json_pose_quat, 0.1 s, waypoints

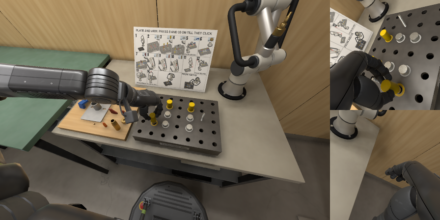R 348 -422 241, 0 0 -100, 99 -17 0, 96, tips 15 -12 123, 21 106 124, 4 106 125, -13 107 122, -28 104 102. L 397 131 108, 0 0 -100, -73 68 0, 17, tips 15 -30 124, 24 -61 125, 6 -62 125, -10 -42 56, -22 -41 51. Base. Head 12 44. Camera 152 16 495, 58 15 -80, 20 -98 -3
{"right": {"position": [0.348, -0.422, 0.241], "rotation": [0.000, 0.765, 0.643, 0.000], "gripper": 0.096, "thumb": [0.015, -0.012, 0.123], "index": [0.021, 0.106, 0.124], "middle": [0.004, 0.106, 0.125], "ring": [-0.013, 0.107, 0.122], "little": [-0.028, 0.104, 0.102]}, "left": {"position": [0.397, 0.131, 0.108], "rotation": [0.002, 0.401, -0.916, -0.001], "gripper": 0.017, "thumb": [0.015, -0.030, 0.124], "index": [0.024, -0.061, 0.125], "middle": [0.006, -0.062, 0.125], "ring": [-0.010, -0.042, 0.056], "little": [-0.022, -0.041, 0.051]}, "base": [0.000, 0.000, 0.000], "head": [0.209, 0.767]}

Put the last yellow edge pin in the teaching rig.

{"right": {"position": [0.348, -0.422, 0.242]}, "left": {"position": [0.397, 0.131, 0.106], "rotation": [-0.016, 0.401, -0.916, -0.002], "gripper": 0.002, "thumb": [0.015, -0.046, 0.119], "index": [0.022, -0.054, 0.122], "middle": [0.005, -0.053, 0.120], "little": [-0.021, -0.041, 0.051]}, "head": [0.199, 0.764]}
